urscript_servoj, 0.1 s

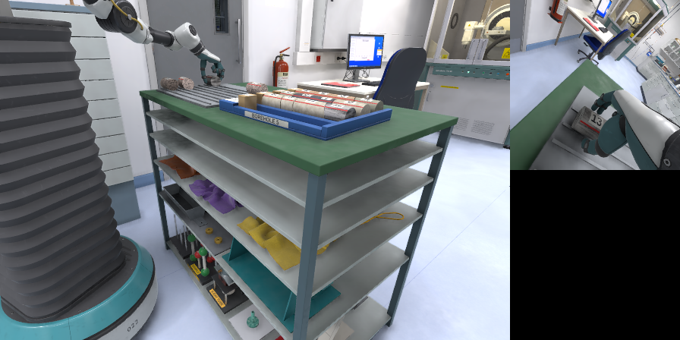R joints 48 -6 34 -31 -48 41, 697 -206 921, 8 -3 -100, 91 -41 8, 58, tips 15 10 124, 24 83 125, 6 83 125, -10 41 66, -22 39 60. Torso joints 453. Base. Camera -408 -1000 1060, 81 42 -41, 46 -89 1
servoj([0.8428, -0.1124, 0.5987, -0.5352, -0.8356, 0.7182])
rq_move(101)
set_thumb([0.015, 0.010, 0.124])
set_index([0.024, 0.083, 0.125])
set_middle([0.006, 0.083, 0.125])
set_ring([-0.010, 0.041, 0.066])
set_little([-0.022, 0.039, 0.060])
set_torso([0.453])
set_base([0.000, 0.000, 0.0000])

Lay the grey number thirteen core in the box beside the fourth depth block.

rq_move(130)
set_thumb([0.015, 0.016, 0.124])
set_index([0.024, 0.078, 0.125])
set_middle([0.006, 0.078, 0.125])
set_little([-0.021, 0.039, 0.059])
set_base([0.000, 0.000, -0.0001])
